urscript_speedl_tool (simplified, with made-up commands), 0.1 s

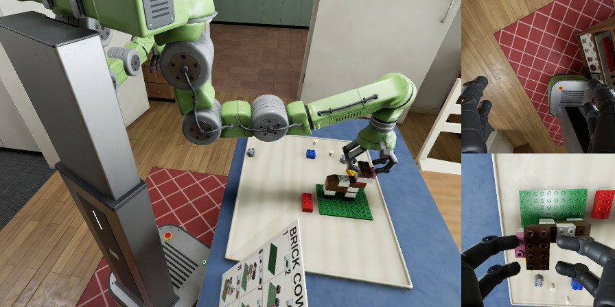R 407 574 611, 3 100 -1, -99 3 13, 43, tips 19 -29 131, 18 29 130, -18 29 130, -18 -31 131. L -310 582 1279, 0 100 0, 81 0 -58, 126, tips 18 74 147, 18 -74 147, -18 -74 147, -18 74 147. Base. Camera 1580, 1 65 76, 100 -1 0

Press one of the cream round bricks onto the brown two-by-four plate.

right: speedl(in_tool([-0.180, 0.037, -0.036, -0.01, -0.02, -0.22]), a=5)
right: rq_move(168)
right: set_thumb([0.000, 0.000, 0.000])
right: set_index([0.000, 0.000, 0.000])
right: set_middle([0.000, 0.000, 0.000])
right: set_ring([0.000, 0.000, 0.000])
left: speedl(in_tool([0.000, 0.000, 0.000, 0.00, 0.00, 0.00]), a=5)
left: rq_move(0)
left: set_thumb([0.000, 0.000, 0.000])
left: set_index([0.000, 0.000, 0.000])
left: set_middle([0.000, 0.000, 0.000])
left: set_ring([0.000, 0.000, 0.000])
set_base([0.000, 0.000, 0.00])
